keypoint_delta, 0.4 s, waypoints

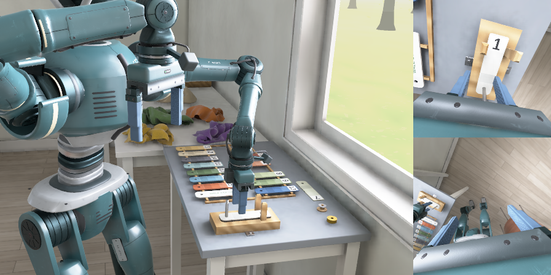R -86 257 796, 0 100 0, -53 0 -85, 110. L 110 610 1161, 0 100 -1, 22 -1 -98, 52. Base. Camera 668, 1 33 94, 100 -3 0

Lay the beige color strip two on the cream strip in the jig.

R500500500 L460499646500501502500500502 B500500500
